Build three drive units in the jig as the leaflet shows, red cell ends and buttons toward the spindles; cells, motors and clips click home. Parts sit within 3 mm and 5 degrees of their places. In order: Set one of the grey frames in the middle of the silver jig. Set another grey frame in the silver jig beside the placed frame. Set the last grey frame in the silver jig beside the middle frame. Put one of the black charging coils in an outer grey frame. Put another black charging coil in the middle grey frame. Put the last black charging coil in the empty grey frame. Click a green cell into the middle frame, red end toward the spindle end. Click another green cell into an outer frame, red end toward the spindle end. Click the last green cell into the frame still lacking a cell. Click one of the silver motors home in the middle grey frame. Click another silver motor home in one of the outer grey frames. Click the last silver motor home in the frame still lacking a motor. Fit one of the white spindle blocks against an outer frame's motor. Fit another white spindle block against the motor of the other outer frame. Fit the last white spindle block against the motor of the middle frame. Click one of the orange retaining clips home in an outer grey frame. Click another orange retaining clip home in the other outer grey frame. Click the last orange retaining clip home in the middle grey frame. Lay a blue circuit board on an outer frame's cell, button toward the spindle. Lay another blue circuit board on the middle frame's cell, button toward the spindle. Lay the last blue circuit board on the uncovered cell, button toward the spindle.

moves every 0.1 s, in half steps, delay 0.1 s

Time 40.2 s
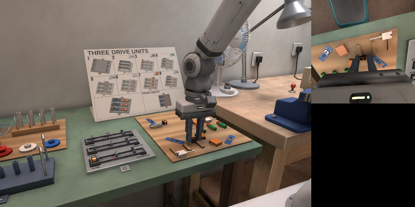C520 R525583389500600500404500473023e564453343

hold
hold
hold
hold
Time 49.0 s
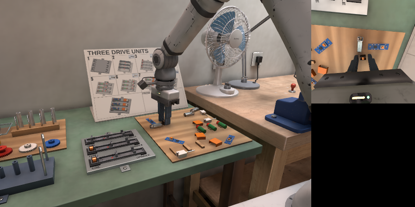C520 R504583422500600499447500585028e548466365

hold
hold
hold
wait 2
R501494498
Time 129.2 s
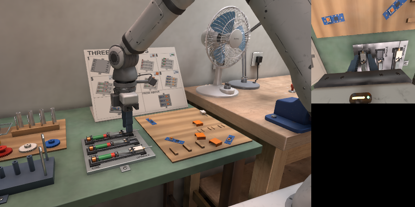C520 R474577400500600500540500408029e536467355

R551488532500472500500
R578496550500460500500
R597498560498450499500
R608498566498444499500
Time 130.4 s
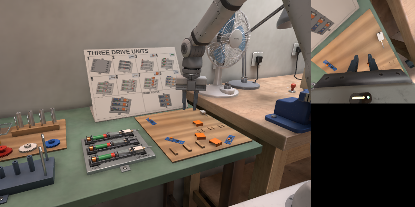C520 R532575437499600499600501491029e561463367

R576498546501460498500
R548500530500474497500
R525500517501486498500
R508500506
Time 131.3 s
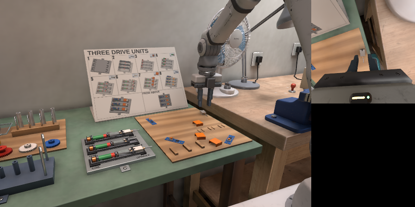C520 R546575446500600500598500517029e567465372

R497524500500498500500
R499526502
R500522500
R500518500
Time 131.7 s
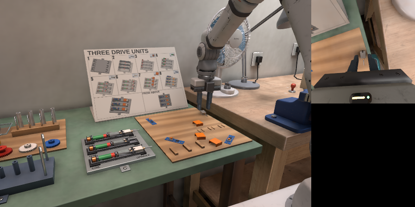C520 R546580447500600500598500518029e567466374

R500510500
R500506500
hold
hold
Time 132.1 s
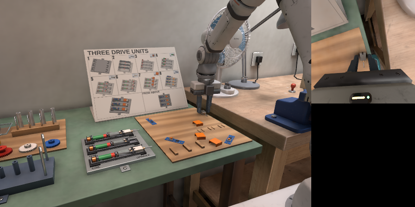C520 R546583447500600500598500518029e566467376

R500500500500500500471
hold
hold
hold
hold
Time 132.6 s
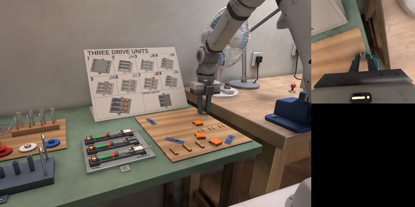C520 R546583447500600500598500518018e566467376

hold
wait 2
R500492500
R498482499
R496466495500498500500
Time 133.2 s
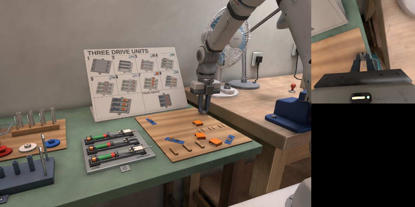C520 R546581447500600500598500518017e566467375

R490456490500492500500
R470462474501476498500
R444478452501458498500
R420492430504440498500
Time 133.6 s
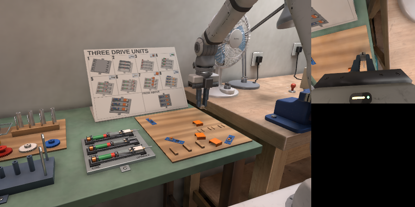C520 R541574443500600501595500530017e566464370

R405496417504428498500
R397498408504422495500
R394500408504422495500
R394500408504422495500
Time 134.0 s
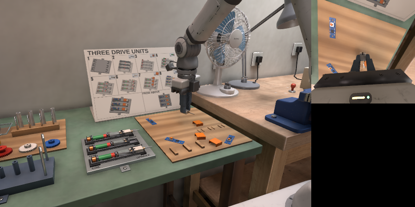C520 R521574425502600505567495574017e560460360

R395500406502420494500
R395500406502420494500
R394500408502422491500
R397500410502422491500
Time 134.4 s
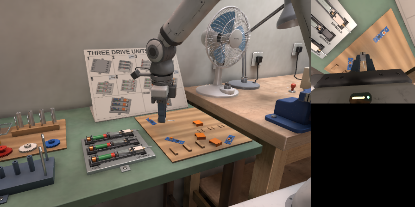C520 R499574405503600509515491598017e552458350

R401500416502426491500
R421502432501442493500
R444506452501460496500
R471510475498478499500
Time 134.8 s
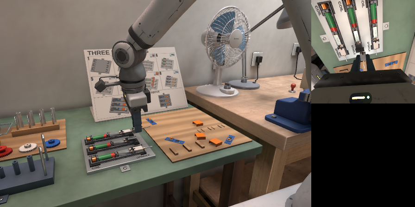C520 R481574388504599512467490594017e543460344

R489508491
R498506499500498500500
R500502500
hold
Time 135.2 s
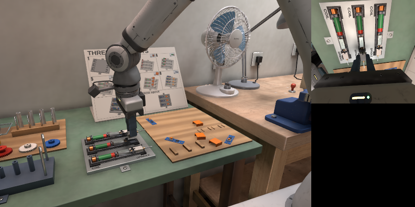C520 R478576386504599512460490591017e540461343

hold
R500504500
R502508501
R502510501
R500508500
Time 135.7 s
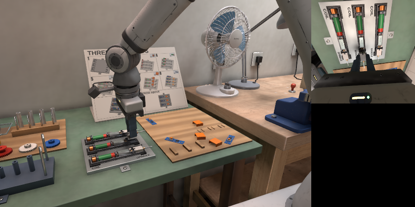C520 R478577386504599512461490591017e540461344

R501504498
R501502498
R501504498494502498500
R500510500486502495500
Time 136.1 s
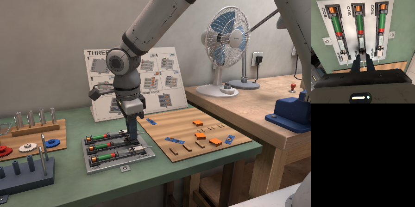C520 R478578386504599512461490591017e539462345

R499512502486500495500
R499512502490500497500
hold
R500504500497500500500
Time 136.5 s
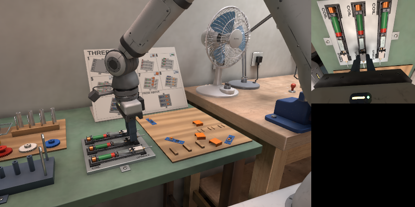C520 R478580386507600504461499592017e537464347

R500506500497500508500
R500508500493500515500
R502504501495500514500
hold
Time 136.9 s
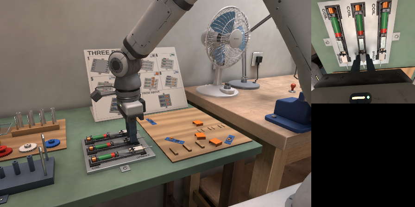C520 R478581386502600501461500592017e538463348

hold
R500500500500500500512
hold
hold
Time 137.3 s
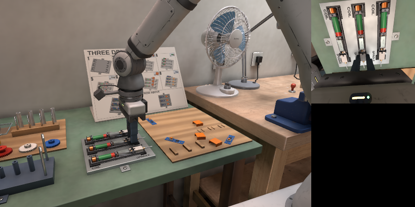C520 R478582386499600500461500592017e539463348

hold
hold
hold
R500492500
R501484498
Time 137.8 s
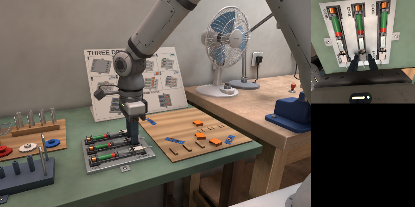C520 R478582387499600500461500592029e539463348

R504474501
R512470507500500500510
R537476524
R565488540
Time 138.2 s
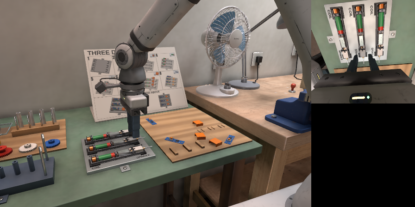C520 R482576389499600500461500592039e543460347

R591498555498502499500
R607500565
R616500569501502498500
R619498572501502498500
